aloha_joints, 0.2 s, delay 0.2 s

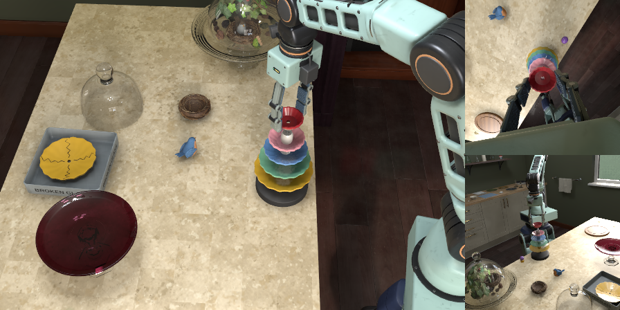R joints -9 17 -50 105 14 65 -10, 394 -241 255, 0 0 -100, -59 -81 0, 61. Torso joints 441. Base. Camera 304 623 1143, 16 -62 -77, -97 -24 0
[-0.148, 0.297, -0.870, 1.826, 0.248, 1.132, -0.176, 0.44, 0.441, 0.000, 0.000, 0.000]

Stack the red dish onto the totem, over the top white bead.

[-0.143, 0.305, -0.866, 1.836, 0.256, 1.117, -0.183, 0.40, 0.441, 0.000, 0.000, 0.000]
